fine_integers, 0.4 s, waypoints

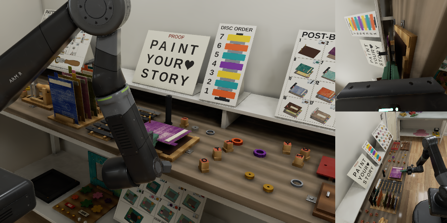R 473 -298 43, 98 17 -6, -6 -1 -100, 1. Base. Camera -243 -716 462, 82 43 -37, 47 -88 2
47283,-29781,4331,-13351,11236,-10574,110,0,0,0

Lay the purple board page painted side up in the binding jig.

47280,-29748,3278,-13688,11500,-10400,810,-9,13,0
